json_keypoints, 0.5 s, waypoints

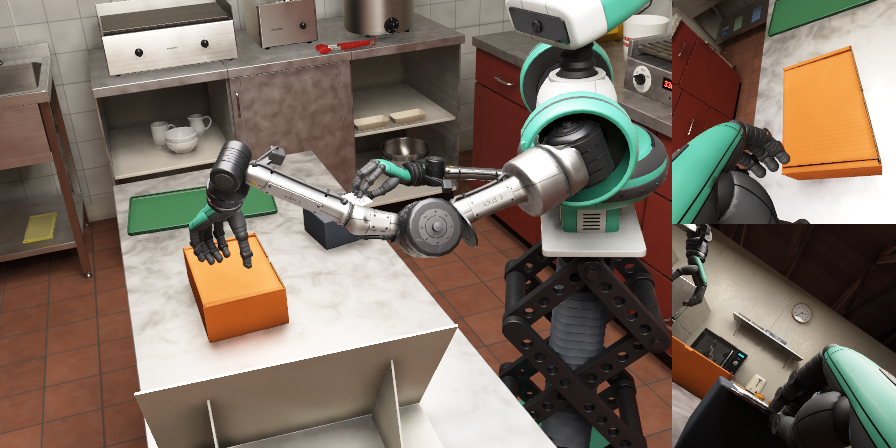R 481 -127 81, 67 58 -47, 36 30 88, 0, tips 15 40 124, 21 52 126, 4 53 124, -12 51 122, -27 49 110. L 607 381 199, -17 1 -99, -83 54 15, 57, tips 15 -11 124, 21 -83 125, 4 -83 125, -12 -83 122, -28 -85 109. Base. Camera 147 1417 842, 22 -86 -47, -97 -22 -6
{"right": {"points": [400.8, -196.2, 137.7, 477.3, -129.9, 72.6, 484.5, -123.9, 90.2], "thumb": [15.0, 39.8, 123.7], "index": [20.9, 52.1, 125.5], "middle": [3.5, 52.8, 124.4], "ring": [-12.5, 51.2, 121.8], "little": [-27.4, 49.5, 109.5]}, "left": {"points": [627.3, 379.3, 316.8, 575.3, 401.2, 204.1, 639.1, 359.8, 192.9], "thumb": [14.9, -11.0, 124.4], "index": [21.2, -82.7, 125.2], "middle": [4.3, -83.2, 125.4], "ring": [-12.4, -83.4, 121.8], "little": [-27.8, -85.2, 109.1]}, "base": [0.0, 0.0, 0.000]}

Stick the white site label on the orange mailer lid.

{"right": {"points": [392.1, -205.6, 200.6, 468.4, -139.4, 135.0, 475.7, -133.4, 152.6], "thumb": [16.0, 51.1, 119.5], "index": [20.3, 43.6, 122.7], "middle": [3.8, 50.8, 123.5], "ring": [-12.1, 49.0, 120.9], "little": [-27.4, 49.0, 109.5]}, "left": {"points": [627.4, 379.2, 316.8, 575.3, 401.3, 204.2, 639.4, 359.6, 192.9], "thumb": [15.0, -10.7, 124.4], "index": [21.2, -82.9, 125.2], "middle": [4.3, -82.8, 125.4], "ring": [-12.5, -83.0, 121.8], "little": [-27.8, -85.8, 109.3]}}
